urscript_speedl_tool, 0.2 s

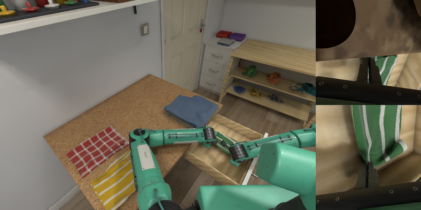R 442 866 478, 40 85 33, 57 -51 64, 3. L 310 863 599, 33 86 39, 56 -51 65, 4. Base. Camera 1555, -3 66 75, 100 4 0

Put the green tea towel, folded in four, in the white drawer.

speedl(in_tool([-0.001, -0.023, 0.015, 0.00, 0.00, 0.00]), a=5) # right
rq_move(245) # right
speedl(in_tool([0.001, -0.021, 0.015, 0.00, 0.00, 0.00]), a=5) # left
rq_move(255) # left
set_base([0.000, 0.000, 0.00])
